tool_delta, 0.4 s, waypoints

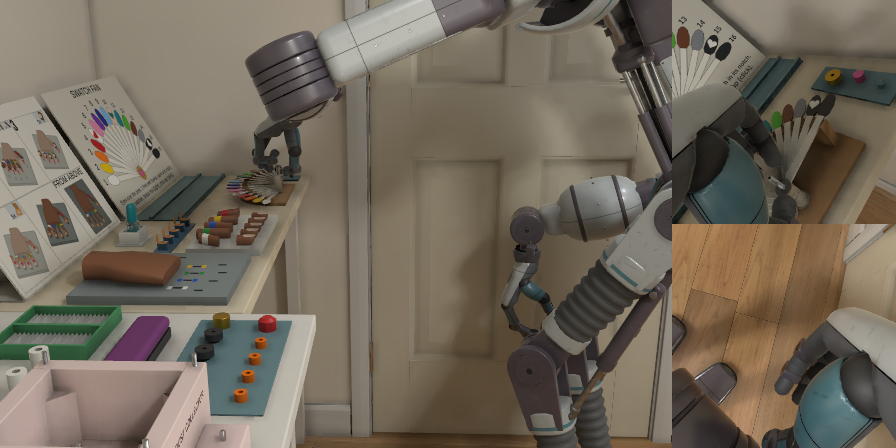R 483 758 1664, 58 77 -25, -72 63 29, 37, tips 21 29 153, 30 87 155, 6 87 154. L -144 373 1689, -2 100 1, 82 2 -57, 17, tips 24 -32 134, 26 -84 135, 8 -54 93. Base. Camera 1204, -1 28 96, 100 2 0

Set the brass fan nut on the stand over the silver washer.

R500500500500500500499t500500500i500500499m500500500 L507489464500500498499t500500500i500500500m500500500 B500500500
